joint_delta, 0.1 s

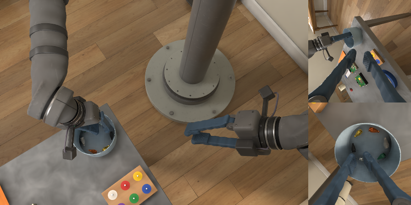R joints 78 6 -88 47 -116 100 -35, 622 -5 49, -17 17 -97, 68 -70 -24, 17. L joints 47 71 -50 115 -93 59 -156, 518 222 196, 33 -69 -64, 0 68 -73, 17. Camera 697 232 859, -26 -19 -95, -59 81 1

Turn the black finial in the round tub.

R494460494435503498471500
